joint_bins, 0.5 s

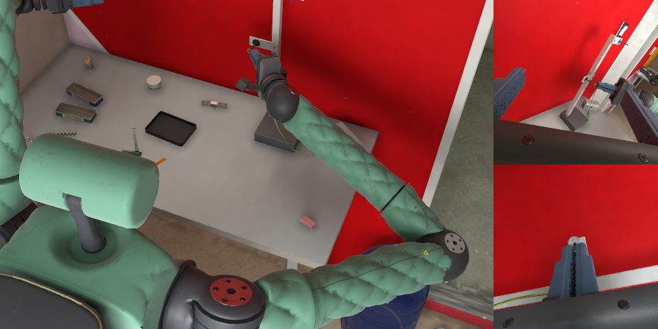R joints 69 42 -64 120 -157 36 -31, 810 3 308, 74 67 -7, 10 -1 99, 3. L joints 160 4 145 117 -83 -89 55, 710 392 469, 64 -77 -7, -74 -64 20, 110. Torso joints 558. Camera -444 -506 1423, 61 26 -75, 39 -92 0

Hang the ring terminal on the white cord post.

129 125 127 116 131 120 123 0 128 128 128 128 128 128 128 255 128
